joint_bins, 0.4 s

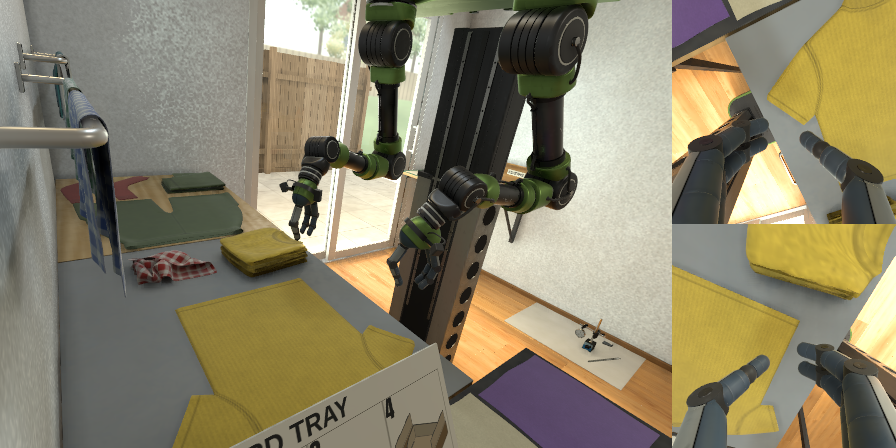R joints -11 -25 131 11 -69 162, 357 -144 996, 0 -1 -100, -88 -47 1, 30, tips 0 -24 145, 12 22 146, -12 22 146. L joints -6 -42 140 16 -61 154, 266 180 995, 0 0 -100, 88 -47 0, 34, tips 0 26 145, 12 -25 147, -12 -25 147. Torso joints 772. Base. Camera 862 611 1382, -59 -72 -36, -79 60 12

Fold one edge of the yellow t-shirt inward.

128 128 128 128 128 128 61 128 128 128 128 128 128 128 128 128 129 128 128 129 127 127 68 128 128 128 128 128 128 128 128 128 128 133 139 126
